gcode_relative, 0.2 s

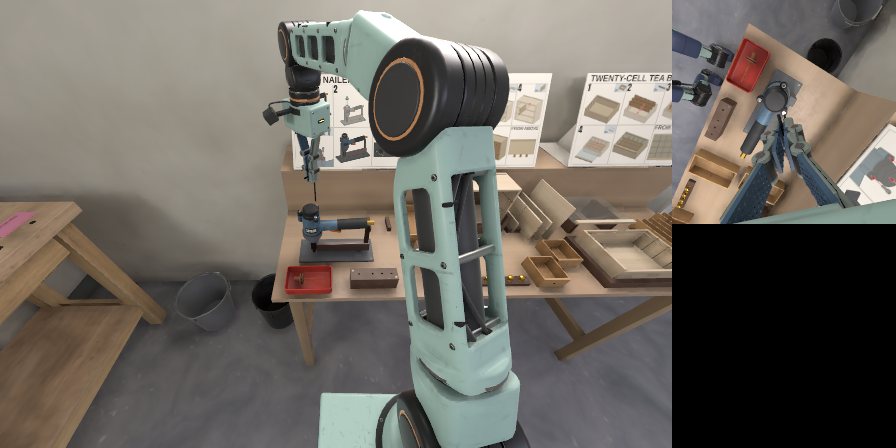R 550 210 1121, 0 0 -100, 68 73 -1, 3. Base. Camera 2 136 1471, 72 1 -70, 2 -100 0

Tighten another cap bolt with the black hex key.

G91 G1 X-2.1 Y-1.0 Z6.5 A0.1 B0.0 C24.1 S0.0
